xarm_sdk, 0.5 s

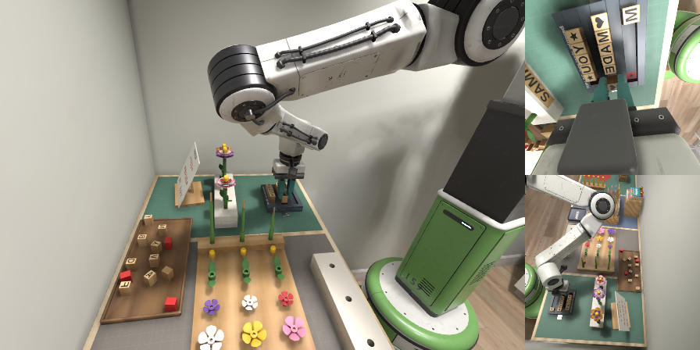R 447 -285 54, 0 0 -100, -98 20 0, 19. Base. Camera 798 305 508, -35 -79 -49, -93 36 8
arm.set_servo_cartesian([447.3, -285.0, 53.5, -179.9, 0.1, -101.8])
arm.set_gripper_position(172)
base.move(0.0, 0.0, 0.0)

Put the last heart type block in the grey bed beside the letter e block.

arm.set_servo_cartesian([447.6, -285.3, 41.5, -179.9, 0.1, -101.8])
arm.set_gripper_position(119)
